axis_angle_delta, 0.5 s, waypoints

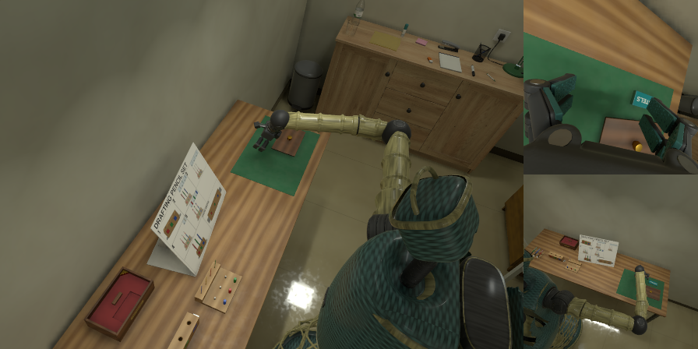R 652 -754 81, 34 -30 -89, -4 -95 31, 108. Base. Camera 351 550 1315, 14 -65 -74, -93 -34 13

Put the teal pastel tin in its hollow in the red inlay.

position: 0.3 -13.6 -1.8; rotation: -0.27 -0.16 -0.95 6.1; gripper: 11.2
base: 0.0 0.0 0.0
